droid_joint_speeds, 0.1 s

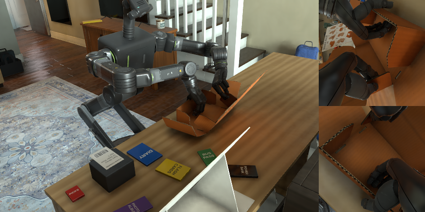R joints 107 18 -95 94 79 -79 62, 510 4 19, -36 -10 -93, 90 25 -37, 31, tips 14 13 124, 21 59 123, 4 59 123, -13 62 122, -29 66 111. L joints 83 46 -63 103 75 -54 -47, 614 130 71, 60 3 -80, -6 100 0, 0, tips 13 -36 124, 27 -49 125, 5 -48 124, -10 -43 56, -22 -42 51. Torso joints 141. Base. Camera 1282 -980 728, -63 61 -48, 72 69 -6

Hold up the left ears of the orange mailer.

[0.00, 0.00, 0.00, -0.01, 0.00, 0.00, -0.01, 0.40, 0.001, -0.010, -0.004, -0.003, 0.013, -0.002, -0.001, 0.037, -0.003, -0.003, 0.038, -0.007, 0.000, 0.038, -0.005, -0.14, 0.15, -0.02, 0.37, -0.44, 0.10, 0.43, 1.00, -0.003, 0.015, 0.011, 0.004, -0.012, 0.009, 0.000, 0.000, 0.000, 0.000, 0.000, 0.000, 0.000, 0.000, 0.000, 0.000, 0.000, 0.000, 0.00]
